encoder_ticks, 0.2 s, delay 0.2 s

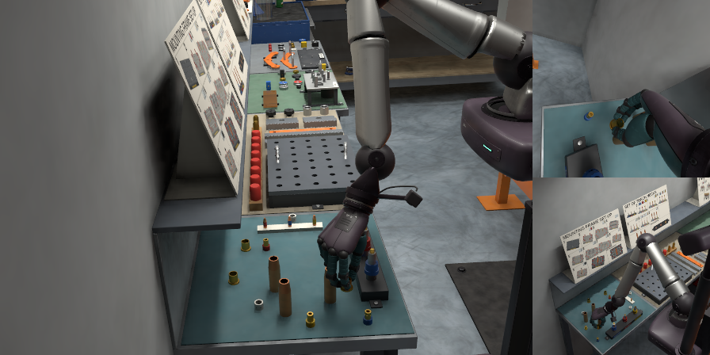R joints 15 64 35 116 11 -23 -60, 461 194 78, 0 0 -100, 72 69 0, 12, tips 15 33 124, 24 59 125, 7 61 125, -10 40 59, -21 40 53. Torso joints 878. Base. Camera 650 1075 753, -5 -89 -45, -100 8 -6
2214,2778,2449,3366,2168,1789,1368,12,15,33,124,24,59,125,7,61,125,-10,40,59,-21,40,53,878,0,0,2048

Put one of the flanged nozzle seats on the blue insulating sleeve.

2289,2639,2486,3573,2264,1648,1470,0,15,47,120,23,54,124,6,53,122,-10,41,57,-21,41,52,878,0,0,2048
